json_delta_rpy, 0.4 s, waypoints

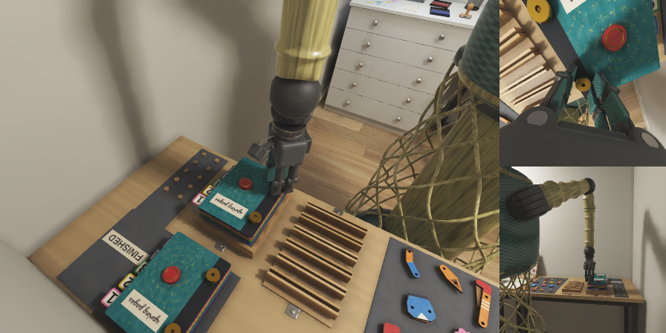R 588 -115 902, 0 0 -100, -19 -98 0, 31. Base. Camera 834 220 1375, -31 -62 -72, -91 42 3

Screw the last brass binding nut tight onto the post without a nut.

{"arm": {"position": {"x": 0.3, "y": -1.0, "z": -0.6}, "rotation": {"roll": 0.3, "pitch": 0.0, "yaw": 53.6}}, "base": {"forward": 0.3, "left": 0.0, "turn_left": 0.0}}
